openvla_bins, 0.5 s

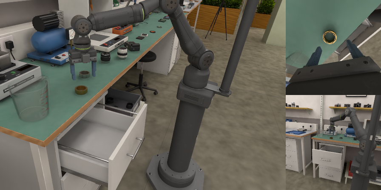R -270 -90 979, -9 86 50, 83 -21 51, 83. Camera 1424, 9 -86 -50

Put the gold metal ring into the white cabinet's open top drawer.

115 146 138 127 133 131 192
